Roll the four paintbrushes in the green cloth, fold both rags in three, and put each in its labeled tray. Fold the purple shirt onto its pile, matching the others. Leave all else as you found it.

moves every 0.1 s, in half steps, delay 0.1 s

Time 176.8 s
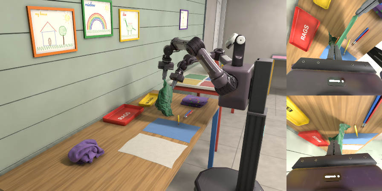C518 R558632707457578454583512445001e663569754 L538605675489599508599510506002e577536599

R497470532514502499500 L489492514506466506500e505502518
R493470530514504501500 L489494516510466506500e509498516
R491468528516504501500 L487494518512468506500e500502510
R489468528518504501500 L485494519514470505500
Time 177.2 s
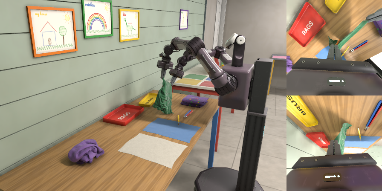C518 R557626714456582464581519444001e663564752 L535604679483598510594513532002e578536602

R487466528518504501500 L483494521514470503500
R487468528516506503500 L483494521514470503500
R487468528516506503500 L485494521514470505500
R489466528518504501500e485470477 L485494521512470506500
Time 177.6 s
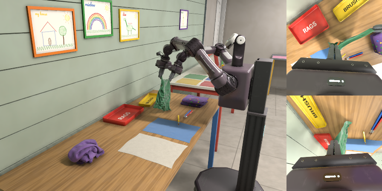C518 R553619721453585476578527444001e662558749 L531603684477596515583511554002e576538603

R489464528518504501500e485468475 L483494519512470506500
R487468526518504501500 L483494519514470505500
R485470527516504501500 L483494519514472505500
R485470525516504503500 L483496519512478506500
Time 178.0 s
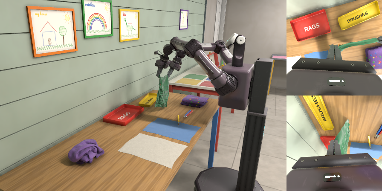C518 R550612728452587488577535446001e660552744 L527602689469593519568508573002e575540605

R485474525516504503500 L483496519510484506500
R483474523514504501500 L483496519510486504500
R483474519514504501500 L481494517510488504500
R483476517514504501500 L481496515510488506500
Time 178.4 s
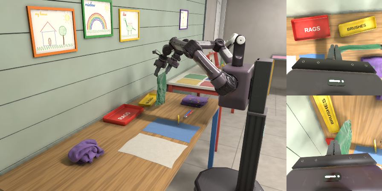C518 R546606733451587499575542448001e657548740 L523601694464591522558504581002e574541608

R481476519514504501500 L481496517510488506500
R481474521514504503500 L481496519510488506500
R485476519514504503500 L483496517510488506500
R492486510 L490496508
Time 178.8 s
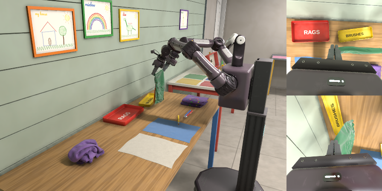C518 R542601738449586510572548451001e653545735 L518601698458587525551500586002e573543610

R498494502
hold
hold
hold
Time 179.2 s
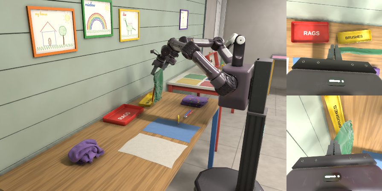C518 R541600739449585512572550451001e652545734 L517600699457587525549499587002e573543611

hold
hold
hold
hold
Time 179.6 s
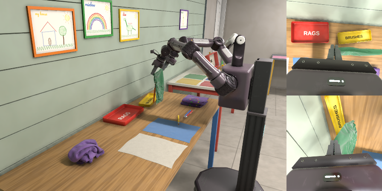C518 R541600739449585512572550451001e652545734 L517600699457587525549499587002e573543611

hold
hold
hold
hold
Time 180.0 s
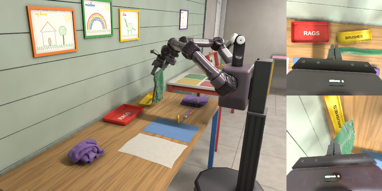C518 R541600739449585512572550451001e652545734 L517600699457587525549499587002e573543611

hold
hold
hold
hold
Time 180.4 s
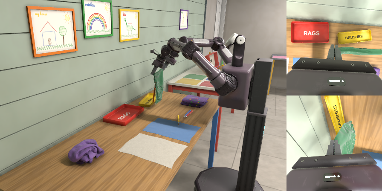C518 R541600739449585512572550451001e652545734 L517600699457587525549499587002e573543611

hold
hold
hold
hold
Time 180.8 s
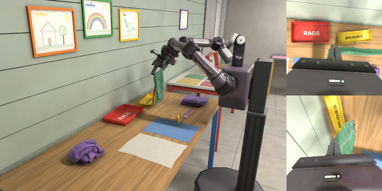C518 R541600739449585512572550451001e652545734 L517600699457587525549499587002e573543611

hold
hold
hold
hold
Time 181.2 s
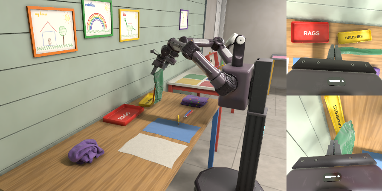C518 R541600739449585512572550451001e652545734 L517600699457587525549499587002e573543611

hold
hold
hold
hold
